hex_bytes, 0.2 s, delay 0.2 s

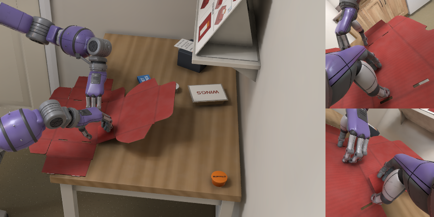R -180 1075 1206, 23 96 18, 76 -29 58, 45, tips 15 17 124, 21 77 125, 4 76 125, -12 77 122. L -208 1094 1358, 1 100 0, 5 0 100, 60, tips 15 -9 125, 21 -84 126, 4 -85 125, -12 -85 122. Base. Camera 1892, 3 63 78, 100 -4 0

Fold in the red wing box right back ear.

80080080080080080086D8008008008008008008008008008008008008008008008008008005DF800800800800800800800800800800800800800800800
